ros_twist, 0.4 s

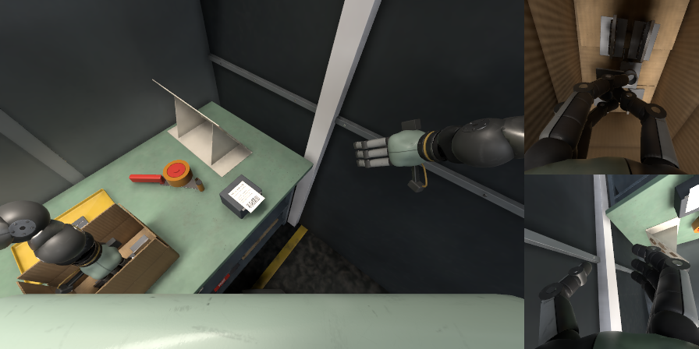R 495 -294 329, 61 24 -75, -33 94 4, 59, tips 0 -40 145, 23 37 146, 0 37 146, -23 38 146. L 250 411 86, -1 1 -100, 61 79 0, 18, tips 0 10 142, 23 13 138, 0 -25 148, -23 6 142. Base. Head 0 55. Camera 125 1 746, 57 0 -82, 0 -100 0

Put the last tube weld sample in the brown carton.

right_twist: {linear: {x: 0.000, y: 0.000, z: 0.000}, angular: {x: 0.00, y: 0.00, z: 0.00}}
right_gripper: {position: 0.059}
right_thumb: {thumb_x: 0.000, thumb_y: 0.000, thumb_z: 0.000}
right_index: {index_x: 0.000, index_y: 0.000, index_z: 0.000}
right_middle: {middle_x: 0.000, middle_y: 0.000, middle_z: 0.000}
right_ring: {ring_x: 0.000, ring_y: 0.000, ring_z: 0.000}
left_twist: {linear: {x: -0.009, y: -0.010, z: -0.107}, angular: {x: 0.00, y: 0.00, z: 0.00}}
left_gripper: {position: 0.003}
left_thumb: {thumb_x: 0.000, thumb_y: 0.000, thumb_z: 0.000}
left_index: {index_x: 0.000, index_y: 0.000, index_z: 0.000}
left_middle: {middle_x: 0.000, middle_y: 0.003, middle_z: -0.003}
left_ring: {ring_x: 0.000, ring_y: 0.000, ring_z: 0.000}
cmd_vel: {linear: {x: 0.000, y: 0.000}, angular: {z: 0.000}}
head: {pan: 0.00, tilt: 0.00}
